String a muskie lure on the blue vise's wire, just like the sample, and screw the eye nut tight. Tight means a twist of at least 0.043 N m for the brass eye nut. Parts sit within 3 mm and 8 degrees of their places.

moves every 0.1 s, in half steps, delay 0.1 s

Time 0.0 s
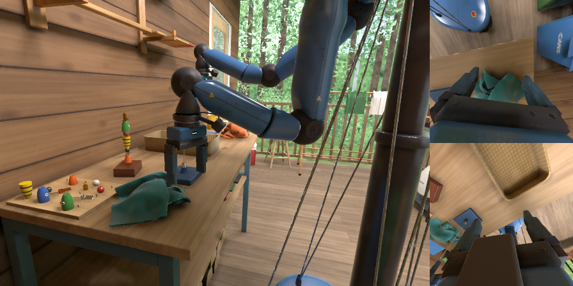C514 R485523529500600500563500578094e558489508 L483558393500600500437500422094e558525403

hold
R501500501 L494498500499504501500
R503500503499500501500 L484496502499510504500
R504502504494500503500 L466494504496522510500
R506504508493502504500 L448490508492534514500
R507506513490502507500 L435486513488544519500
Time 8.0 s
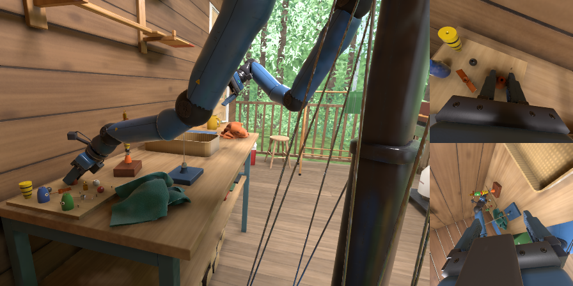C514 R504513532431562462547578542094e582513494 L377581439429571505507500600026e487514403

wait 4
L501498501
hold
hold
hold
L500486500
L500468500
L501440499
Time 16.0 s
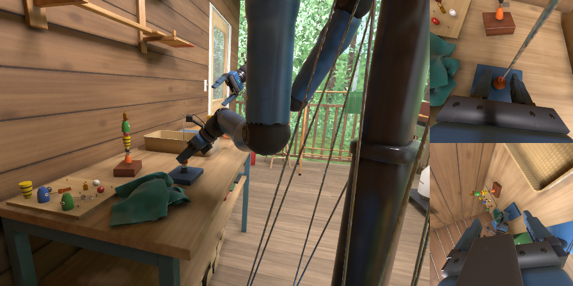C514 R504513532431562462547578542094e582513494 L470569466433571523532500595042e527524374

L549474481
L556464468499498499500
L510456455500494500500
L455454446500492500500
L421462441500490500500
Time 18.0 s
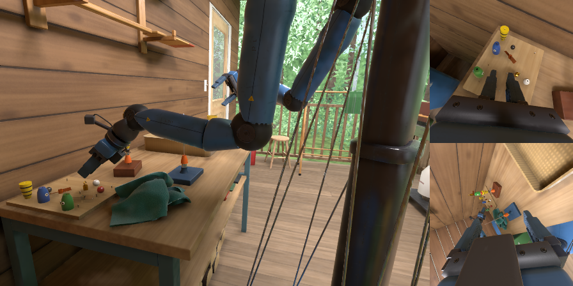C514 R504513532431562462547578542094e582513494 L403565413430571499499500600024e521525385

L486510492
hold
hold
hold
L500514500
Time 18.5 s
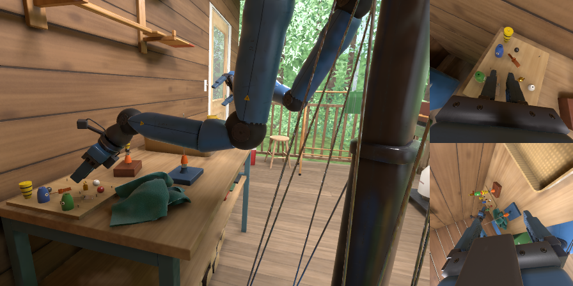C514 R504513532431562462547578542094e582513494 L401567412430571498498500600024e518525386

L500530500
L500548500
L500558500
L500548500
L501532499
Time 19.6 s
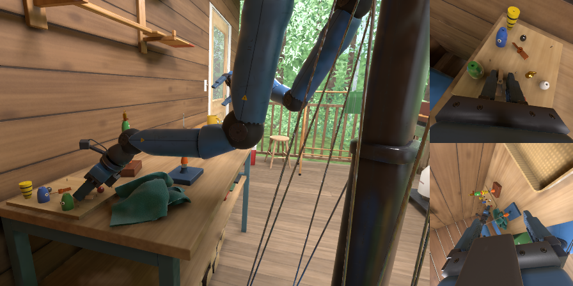C514 R504513532431562462547578542094e582513494 L401581412429571499498500600024e516524387

L501500499
hold
hold
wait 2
L500486500
L500468500
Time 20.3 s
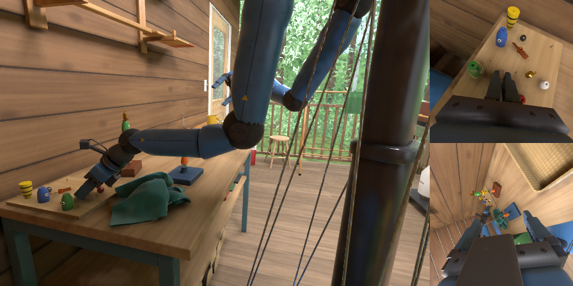C514 R504513532431562462547578542094e582513494 L401580412430571498498500600011e517524387

L500440500
L504418504
L526410516500502500500
L547416532500506500500
L563424541500508500500
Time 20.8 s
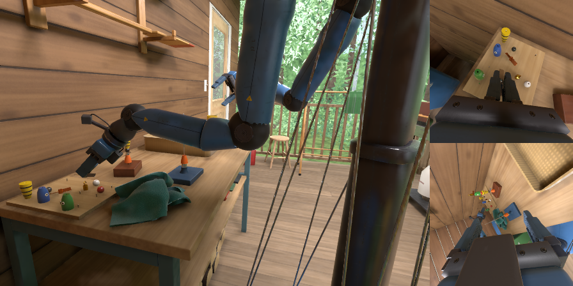C514 R504513532431562462547578542094e582513494 L405562414430571499499500600011e520525386

L573432548500510500500
L577438549500510500500
L577442549500510500500
L579444554500510500500
L582448554500510500500
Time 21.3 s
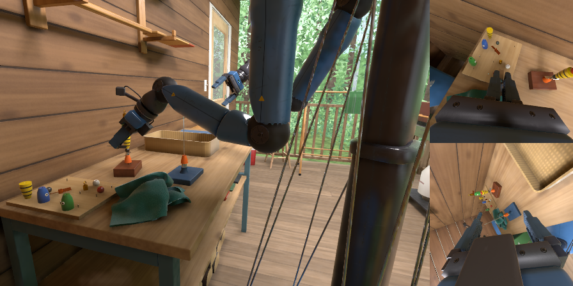C514 R504513532431562462547578542094e582513494 L428542429429571506509501600011e531525380

L582450554501508499500
L583452555501508499500
L585452556500510500500
L583452555500510500500
L583450555501510499500
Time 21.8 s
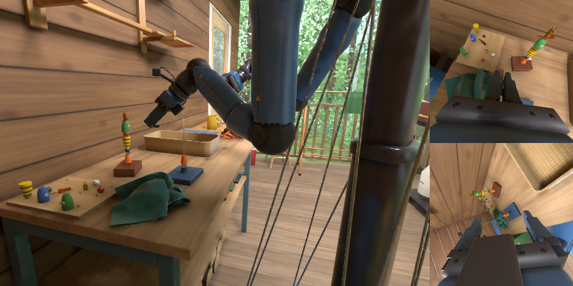C514 R504513532431562462547578542094e582513494 L448530442430570512517500599011e531524376

L582450556501510499500
L583452558499510499500
L583454558499510499500
L582466554500512500500
L575484549500512500500
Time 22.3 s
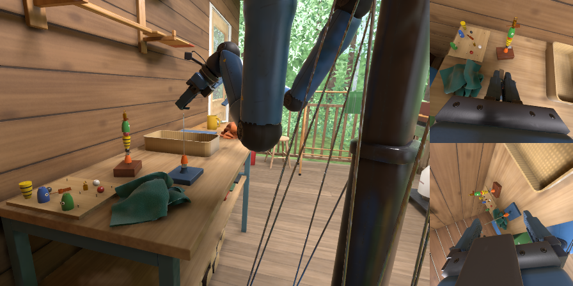C514 R504513532431562462547578542094e582513494 L471517457432571518526500597011e525525383

L549506533501508499500
L522520515501506499500
L506516506
hold
hold
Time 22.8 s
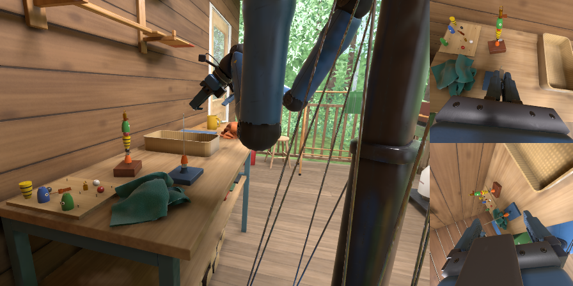C514 R504512532431562462547578542094e582513494 L480519462433571523532500595011e525525385

hold
L490502504
L479502507
L469504509
L465504511
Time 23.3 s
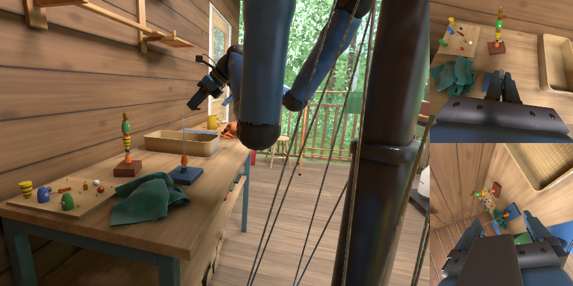C514 R504513532431562462547578542094e582513494 L476519464433571523532500595011e525525387

L463506512
L468508511
L480510506
L494512503
L500510500
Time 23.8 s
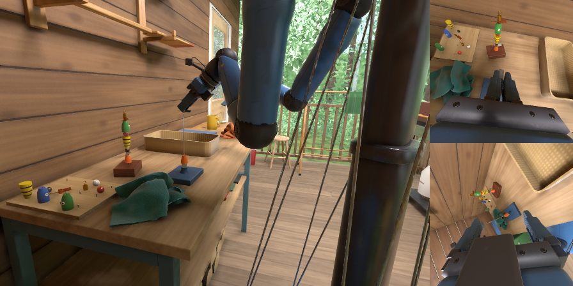C514 R504513532431562462547578542094e582513494 L469522466433571523532500595011e524525388

L501510499
L501510499
L500508500
L500504500
hold
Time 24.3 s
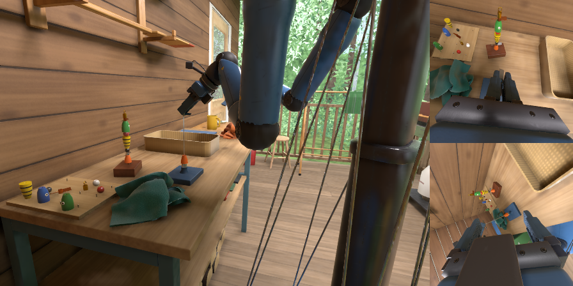C514 R504513532431562462547578542094e582513494 L469524466433571523532500595011e525525387

hold
hold
L500510500
L500524500
L500540500
L500554500
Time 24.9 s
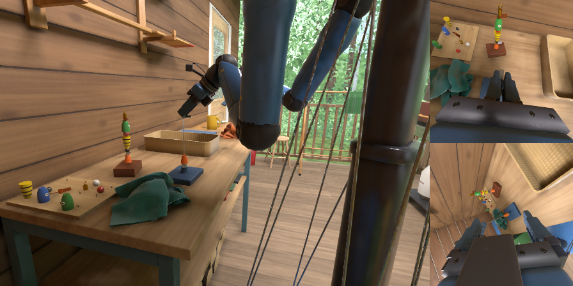C514 R504513532431562462547578542094e582513494 L469527466433571523532500595011e525525385

L500560500
L500562500
L501562499500502500500
L501562499
L500562500
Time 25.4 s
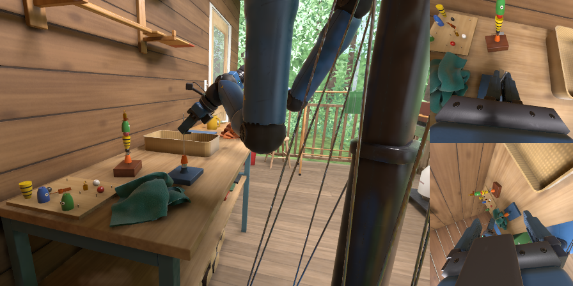C514 R504513532431562462547578542094e582513494 L469543466433571522532500595011e527525378

L500560500
L501554499
L501548499
L500534500
L500520500
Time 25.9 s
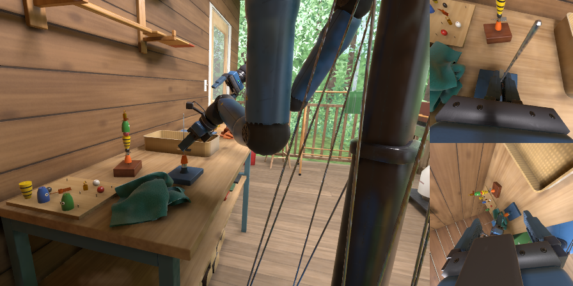C514 R504513532431562462547578542094e582513494 L469559466433571523532500595011e527524375

L500508500
hold
hold
L500500500500500500515
hold
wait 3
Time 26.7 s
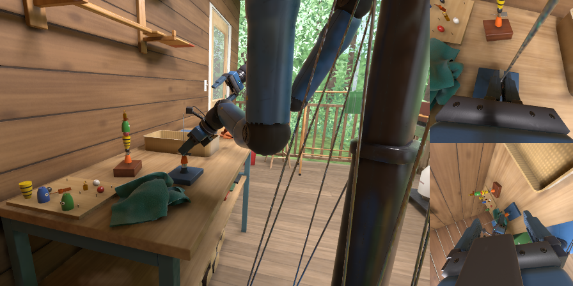C514 R504513532431562462547578542094e582513494 L469562466433571523533500595011e527524375

hold
hold
hold
L513494496
L528486491
L549474481
